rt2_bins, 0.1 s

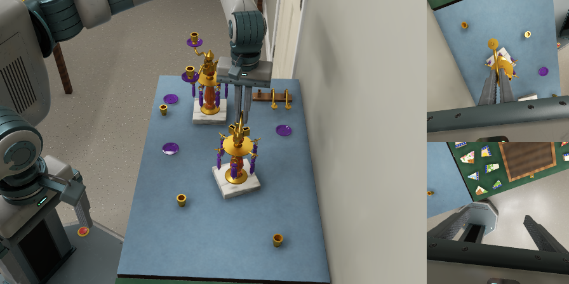R 478 -212 1179, 0 0 -100, 0 -100 0, 128. L 534 360 1058, 1 -2 -100, -94 -33 -1, 8. Base. Camera 893 -414 1821, -35 61 -71, 87 50 0

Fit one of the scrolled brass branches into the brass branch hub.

0 128 128 128 128 128 128 0 127 127 120 128 128 128 254 128 128 128
